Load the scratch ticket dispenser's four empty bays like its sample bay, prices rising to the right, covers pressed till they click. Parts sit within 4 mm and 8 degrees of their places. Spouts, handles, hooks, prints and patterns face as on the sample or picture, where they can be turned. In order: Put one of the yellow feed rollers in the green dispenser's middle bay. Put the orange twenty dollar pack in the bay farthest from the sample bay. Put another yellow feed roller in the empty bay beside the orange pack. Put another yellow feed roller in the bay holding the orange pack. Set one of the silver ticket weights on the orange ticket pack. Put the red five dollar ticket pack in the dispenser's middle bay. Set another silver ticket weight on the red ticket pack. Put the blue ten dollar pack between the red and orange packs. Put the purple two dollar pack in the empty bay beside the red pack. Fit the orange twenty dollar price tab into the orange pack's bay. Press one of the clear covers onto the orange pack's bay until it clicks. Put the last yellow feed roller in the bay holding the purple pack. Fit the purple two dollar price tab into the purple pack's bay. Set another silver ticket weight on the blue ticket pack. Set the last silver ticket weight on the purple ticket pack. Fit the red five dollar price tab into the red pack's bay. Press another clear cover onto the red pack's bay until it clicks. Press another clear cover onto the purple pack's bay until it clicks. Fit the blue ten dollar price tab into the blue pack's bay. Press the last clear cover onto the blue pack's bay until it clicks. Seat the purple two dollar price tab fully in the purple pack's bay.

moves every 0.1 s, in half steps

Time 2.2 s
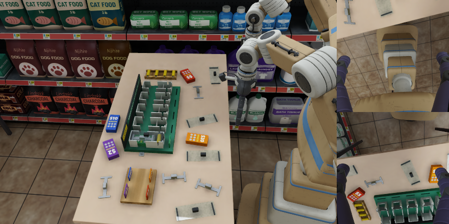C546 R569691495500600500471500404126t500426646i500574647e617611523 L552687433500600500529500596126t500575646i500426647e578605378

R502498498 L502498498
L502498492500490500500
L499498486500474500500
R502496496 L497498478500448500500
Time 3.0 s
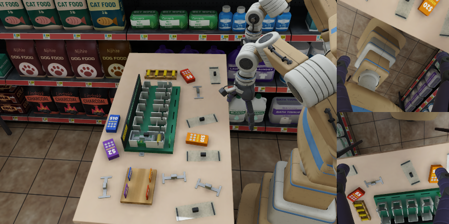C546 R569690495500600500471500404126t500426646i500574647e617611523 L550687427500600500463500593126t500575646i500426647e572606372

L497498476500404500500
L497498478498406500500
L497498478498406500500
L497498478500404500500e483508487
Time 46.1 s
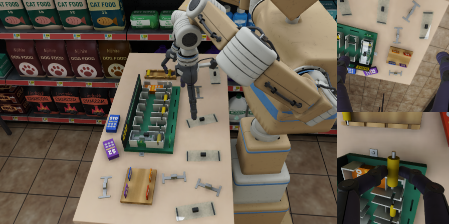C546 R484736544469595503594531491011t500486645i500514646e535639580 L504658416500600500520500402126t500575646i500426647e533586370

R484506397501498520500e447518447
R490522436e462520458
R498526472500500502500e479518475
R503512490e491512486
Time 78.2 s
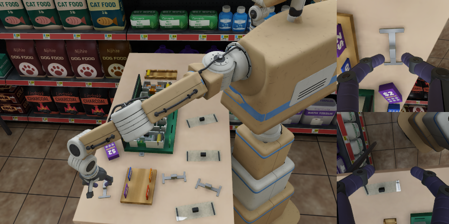C546 R586717547500600499477499403054t500464646i500535646e631623566 L419744391498598521400500492025t500521646i500480647e467641380

hold
L503508518
L502524532
L502538532500502502500
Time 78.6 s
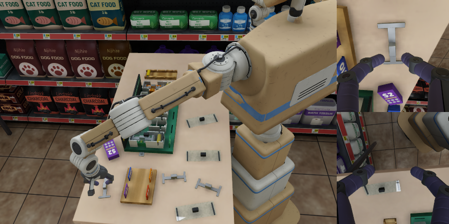C546 R586716547500600499477500403054t500464646i500535646e631623566 L419746395499598521400500492025t500521646i500480647e465641382

L503542520
L505540510
L504532504
L504518500e497518514
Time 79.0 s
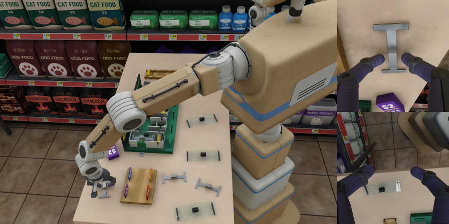C546 R586717547500600499477499403054t500464646i500535646e631623566 L419756397499598521400500493025t500521646i500480647e461644390

hold
hold
hold
Lt500494500i500505500
hold
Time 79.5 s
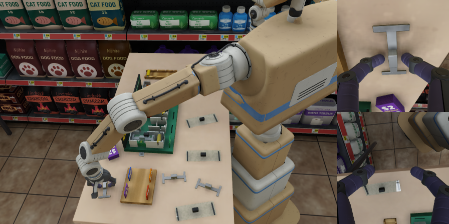C546 R586716547500600499477500403054t500464646i500535646e631623566 L419756397498598521400500493024t500521646i500480647e461645390

Lt500494500i500505500
Lt500494500i500505500
Lt500494500i500505500
Lt500494500i500505500
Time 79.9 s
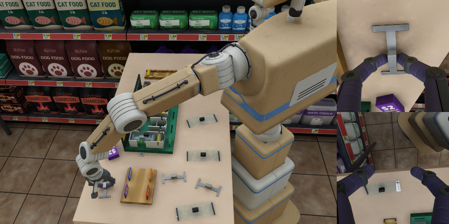C546 R586717547500600499477499403054t500464646i500535646e631623566 L419756397498598521400499493011t500513647i500485647e461645390

L504496500t500495498i500507498
Lt500488494i500519491
Lt500481489i500529483
Lt500479488i500532481
L502490500i500532482
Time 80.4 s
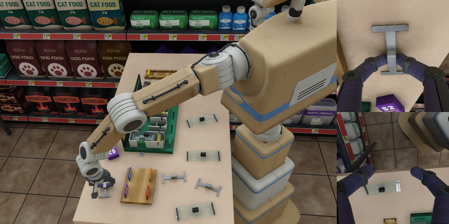C546 R586717547500600499477499403054t500464646i500535646e631623566 L419756397498598521400500493007t500511646i500487646e461645390

L502472500t500479489
L504448502
L509414512500504500500i500531483
L515390525498514500500e531468446
